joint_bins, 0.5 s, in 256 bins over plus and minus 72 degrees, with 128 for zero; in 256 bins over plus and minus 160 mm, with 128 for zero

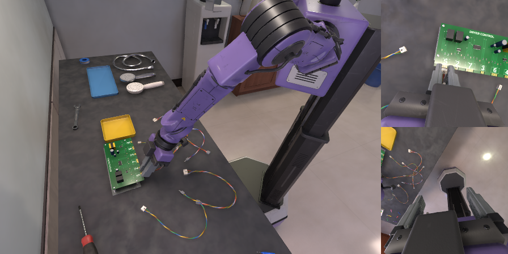R joints 141 2 70 76 108 109 -150, 418 68 1243, 0 0 -100, 0 -100 0, 94. L joints 138 56 -13 106 37 32 -70, 444 552 840, 35 36 -86, 71 -70 0, 14. Torso joints 795. Camera 207 893 1421, 21 -70 -68, -93 -36 8

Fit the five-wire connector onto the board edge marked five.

128 127 128 127 128 128 127 255 123 128 132 123 128 127 128 0 128
